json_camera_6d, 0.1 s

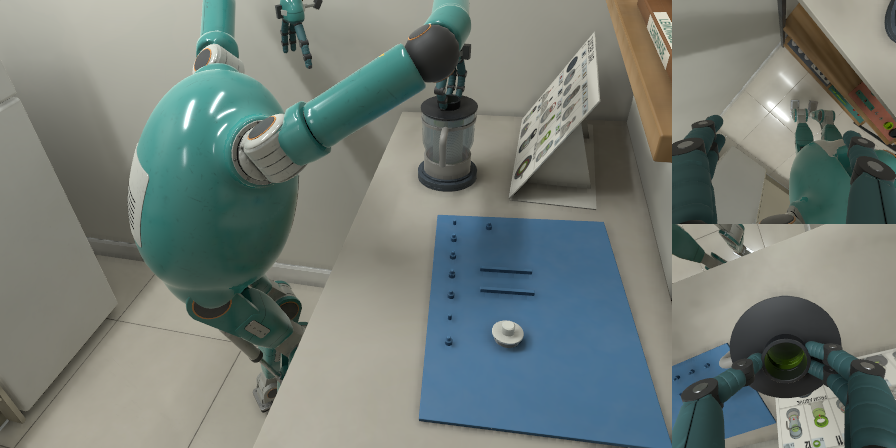R 266 -296 1266, 9 79 60, 52 -55 65, 43, tips 0 -30 145, 12 30 146, -12 31 146. L -100 -451 1424, 10 79 60, 40 52 -75, 126, tips 0 75 145, 12 -74 147, -12 -74 147. Base. Camera 767, -9 -79 -60
{"right": {"position": [0.266, -0.296, 1.266], "rotation": [-0.847, -0.254, 0.467, 0.523, -0.553, 0.649], "gripper": 0.043, "thumb": [0.000, -0.030, 0.145], "index": [0.012, 0.030, 0.146], "middle": [-0.012, 0.031, 0.146]}, "left": {"position": [-0.100, -0.451, 1.424], "rotation": [0.912, -0.312, 0.267, 0.399, 0.522, -0.754], "gripper": 0.126, "thumb": [0.000, 0.075, 0.145], "index": [0.012, -0.074, 0.147], "middle": [-0.012, -0.074, 0.147]}, "base": [0.000, 0.000, 0.000]}

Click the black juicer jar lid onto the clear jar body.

{"right": {"position": [0.266, -0.292, 1.268], "rotation": [-0.847, -0.253, 0.467, 0.523, -0.553, 0.649], "gripper": 0.029, "thumb": [0.000, 0.001, 0.133], "index": [0.012, 0.004, 0.138], "middle": [-0.012, 0.005, 0.138]}, "left": {"position": [-0.100, -0.451, 1.424], "rotation": [0.912, -0.312, 0.267, 0.399, 0.522, -0.754], "gripper": 0.126, "thumb": [0.000, 0.075, 0.145], "index": [0.012, -0.074, 0.147], "middle": [-0.012, -0.074, 0.147]}, "base": [0.000, 0.000, 0.000]}
